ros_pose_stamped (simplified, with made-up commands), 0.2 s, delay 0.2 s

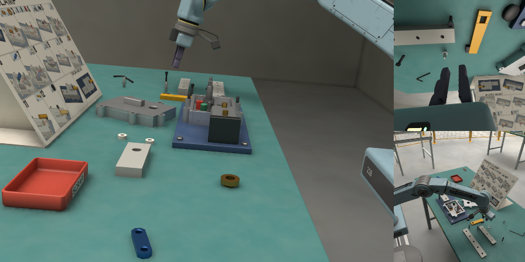R 662 -371 96, 23 6 -97, -21 98 1, 18. Base. Camera 571 902 317, 1 -95 -31, -100 -4 8
pose: {position: {x: 0.6623, y: -0.3712, z: 0.0957}, orientation: {x: -0.103, y: 0.987, z: 0.017, w: 0.118}}
gripper: {position: 0.0185}
base: {forward: 0.0000, left: 0.0000, turn_left: 0.000}

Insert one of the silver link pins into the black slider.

pose: {position: {x: 0.6788, y: -0.3992, z: 0.0571}, orientation: {x: 0.001, y: 0.990, z: 0.000, w: 0.138}}
gripper: {position: 0.0155}
base: {forward: 0.0000, left: 0.0002, turn_left: 0.000}
